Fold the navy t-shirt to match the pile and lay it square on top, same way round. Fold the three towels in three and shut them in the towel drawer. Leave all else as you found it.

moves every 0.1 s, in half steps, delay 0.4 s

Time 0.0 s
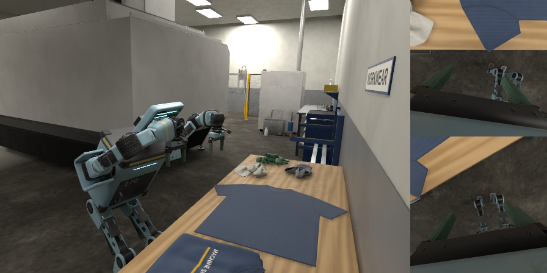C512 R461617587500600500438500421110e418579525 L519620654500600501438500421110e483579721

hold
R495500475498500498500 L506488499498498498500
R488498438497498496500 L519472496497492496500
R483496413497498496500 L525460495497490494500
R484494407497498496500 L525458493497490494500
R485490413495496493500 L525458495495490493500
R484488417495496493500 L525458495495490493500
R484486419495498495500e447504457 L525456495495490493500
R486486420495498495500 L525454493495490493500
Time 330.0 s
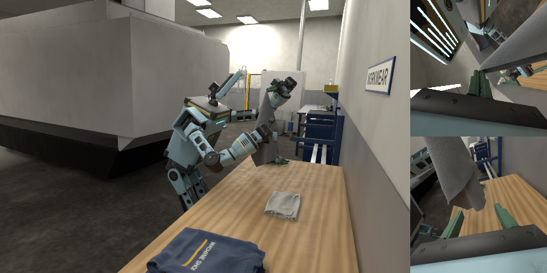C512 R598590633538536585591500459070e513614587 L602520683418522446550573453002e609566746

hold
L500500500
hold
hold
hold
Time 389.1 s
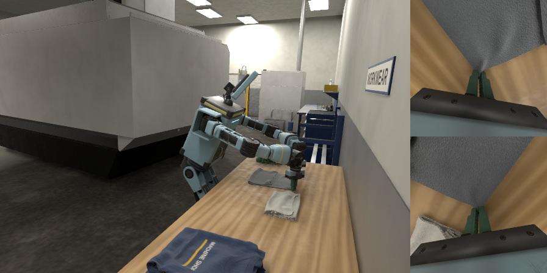C512 R638669627500600500593500537006e564599612 L665671690500600499464501593006e633601759

L501504504502500500490
hold
hold
hold
hold
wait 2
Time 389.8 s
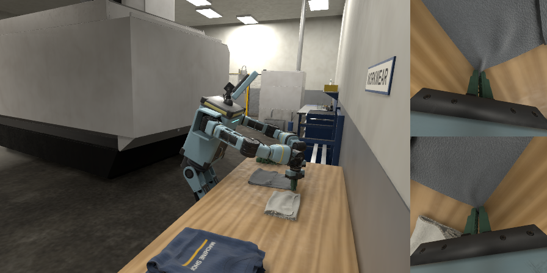C512 R638669627500600500593500537006e564599612 L665671690500600499464501593004e633601758

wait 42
R496492498498500498500 L501490504501500496500
R494478499497500496500e490482483 L499476506499500494500
R492466501497500494500 L497464506499500494500
R490460503497502494500 L493458505499500492500e513474524
R486456502494502487500 L489454509496500485500
R481448506490500481500 L485446510491500479500
R477444507489500476500 L480444514489500476500
R473448509489500476500 L478448515491498477500
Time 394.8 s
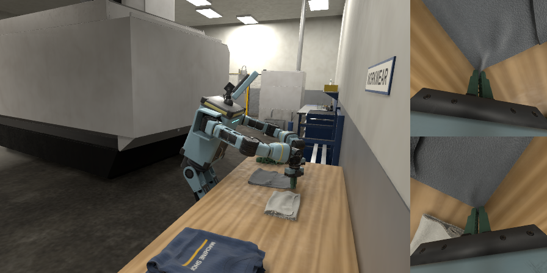C512 R638665628504600499593497537005e562596609 L664667690503600498464503593004e634600761

R473456509491500479500 L476458515491498477500
R473466509490500481500 L478464513491500479500
R473470509490500481500 L478470513493500479500
R473474509490500481500e470486480 L478474513493498479500
R475478507490502481500 L476480513491498479500
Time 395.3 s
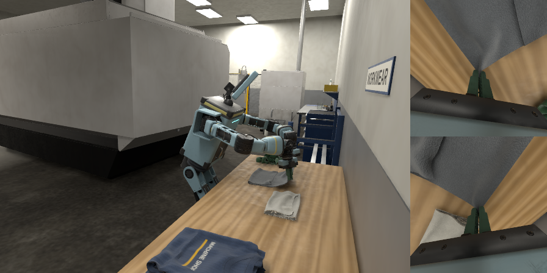C512 R632651630522597491591483538005e553591599 L659653693521597490466517592004e638593773

R477484507492502481500 L478484513492500481500
R483492504495500489500 L487492510496500487500
hold
hold
R498502498
